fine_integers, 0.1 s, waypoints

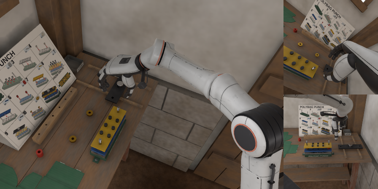R 200 -658 149, 2 -3 -100, 69 -73 3, 70, tips 21 21 176, 33 112 178, 9 112 178, -14 57 94, -30 56 85. Base. Camera 487 -39 997, -35 -52 -78, -90 42 12
19979,-65838,14943,28898,11506,76,6971,2129,2115,17646,3343,11213,17782,900,11220,17768,-1443,5676,9352,-3007,5556,8480,0,0,0

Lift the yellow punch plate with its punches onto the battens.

23879,-59145,15163,29022,11558,139,7010,2146,2176,17647,3341,11234,17784,897,11228,17765,-1457,5683,9345,-2957,5554,8497,-1,0,0
